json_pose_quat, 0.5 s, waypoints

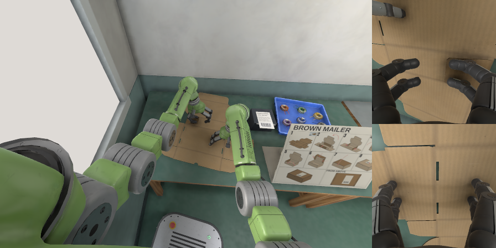R 545 -76 794, 1 0 -100, 0 100 0, 126, tips 18 -74 146, 18 75 146, -18 74 146, -18 -74 146. L 657 75 810, 0 -34 -94, 0 94 -34, 46, tips 18 31 130, 18 -31 130, -18 -31 130, -18 32 131. Base. Camera 101 20 1523, 57 16 -80, 26 -96 0
{"right": {"position": [0.545, -0.076, 0.794], "rotation": [0.004, 0.002, 1.000, -0.001], "gripper": 0.126, "thumb": [0.018, -0.074, 0.146], "index": [0.018, 0.075, 0.146], "middle": [-0.018, 0.074, 0.146], "ring": [-0.018, -0.074, 0.146]}, "left": {"position": [0.657, 0.075, 0.810], "rotation": [0.002, -0.001, -0.985, 0.174], "gripper": 0.046, "thumb": [0.018, 0.031, 0.130], "index": [0.018, -0.031, 0.130], "middle": [-0.018, -0.031, 0.130], "ring": [-0.018, 0.032, 0.131]}, "base": [0.000, 0.000, 0.000]}

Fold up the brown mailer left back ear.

{"right": {"position": [0.542, -0.076, 0.781], "rotation": [-0.001, 0.000, 1.000, 0.000], "gripper": 0.118, "thumb": [0.017, -0.069, 0.148], "index": [0.018, 0.069, 0.149], "middle": [-0.018, 0.071, 0.148], "ring": [-0.018, -0.072, 0.148]}, "left": {"position": [0.658, 0.074, 0.804], "rotation": [0.001, -0.001, -0.985, 0.174]}}
